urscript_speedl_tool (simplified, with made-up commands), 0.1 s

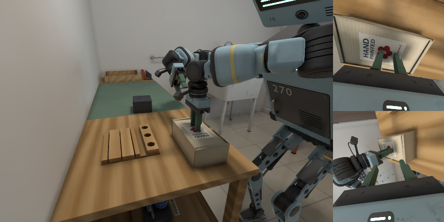R 70 190 696, 23 57 -79, -17 82 55, 60. L 112 291 561, 0 100 0, -28 0 96, 28. Base. Camera 375, 0 38 93, 100 0 0

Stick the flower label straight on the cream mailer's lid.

right: speedl(in_tool([0.000, 0.000, 0.000, 0.00, 0.00, 0.00]), a=5)
right: rq_move(116)
left: speedl(in_tool([0.001, -0.005, -0.053, 0.00, 0.00, 0.00]), a=5)
left: rq_move(190)
set_base([0.000, 0.000, 0.00])
